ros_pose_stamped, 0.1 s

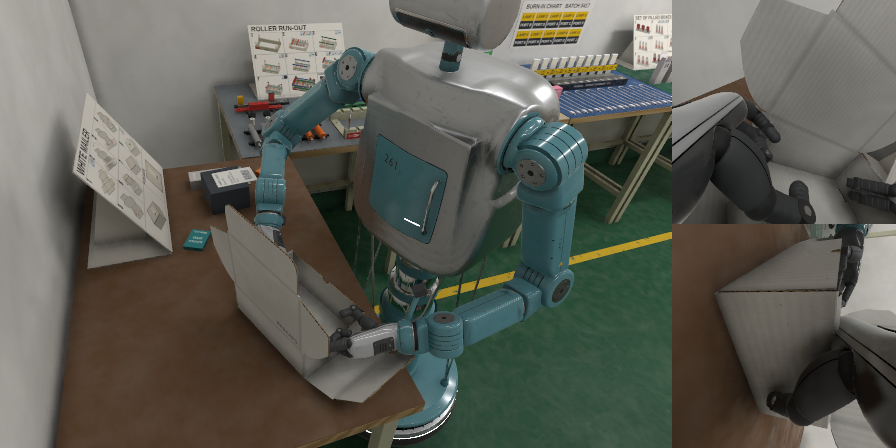R 452 -105 32, 67 6 -74, -4 100 4, 7, tips 12 34 123, 21 56 123, 4 57 122. L 412 97 81, 18 -95 -24, -98 -19 0, 34, tips 17 -13 109, 15 -80 111, 6 -44 74. Base. Camera 789 501 766, -53 -58 -62, -77 64 7
right_pose: {position: {x: 0.4518, y: -0.1053, z: 0.0321}, orientation: {x: -0.014, y: 0.932, z: 0.026, w: 0.361}}
right_gripper: {position: 0.0074}
right_thumb: {thumb_x: 0.0122, thumb_y: 0.0342, thumb_z: 0.1226}
right_index: {index_x: 0.0211, index_y: 0.0558, index_z: 0.1227}
right_middle: {middle_x: 0.0040, middle_y: 0.0573, middle_z: 0.1220}
left_pose: {position: {x: 0.4117, y: 0.0968, z: 0.0811}, orientation: {x: 0.606, y: -0.504, z: 0.475, w: 0.391}}
left_gripper: {position: 0.0343}
left_thumb: {thumb_x: 0.0173, thumb_y: -0.0126, thumb_z: 0.1090}
left_index: {index_x: 0.0152, index_y: -0.0802, index_z: 0.1106}
left_middle: {middle_x: 0.0061, middle_y: -0.0435, middle_z: 0.0739}
base: {forward: 0.0000, left: 0.0000, turn_left: 0.000}

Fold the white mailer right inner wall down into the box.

right_pose: {position: {x: 0.4521, y: -0.1075, z: 0.0153}, orientation: {x: -0.017, y: 0.929, z: 0.018, w: 0.369}}
right_gripper: {position: 0.0113}
right_thumb: {thumb_x: 0.0142, thumb_y: 0.0332, thumb_z: 0.1226}
right_index: {index_x: 0.0211, index_y: 0.0598, index_z: 0.1237}
right_middle: {middle_x: 0.0039, middle_y: 0.0596, middle_z: 0.1215}
left_pose: {position: {x: 0.4129, y: 0.0966, z: 0.0761}, orientation: {x: 0.607, y: -0.502, z: 0.474, w: 0.394}}
left_gripper: {position: 0.0341}
left_thumb: {thumb_x: 0.0150, thumb_y: -0.0127, thumb_z: 0.1090}
left_index: {index_x: 0.0141, index_y: -0.0799, index_z: 0.1106}
left_middle: {middle_x: 0.0060, middle_y: -0.0435, middle_z: 0.0738}
base: {forward: -0.0001, left: 0.0000, turn_left: 0.000}
